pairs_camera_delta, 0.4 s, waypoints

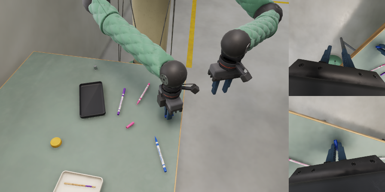R 92 73 879, 0 69 72, 33 68 -65, 9. L 288 -23 872, 0 69 73, -98 15 -15, 34. Camera 702, 0 -69 -72

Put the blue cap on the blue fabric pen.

R: position x=-28 y=-37 z=-34 rotation rx=+4.6 ry=+5.7 rz=+8.1 grip=-9 | L: position x=+0 y=+0 z=+0
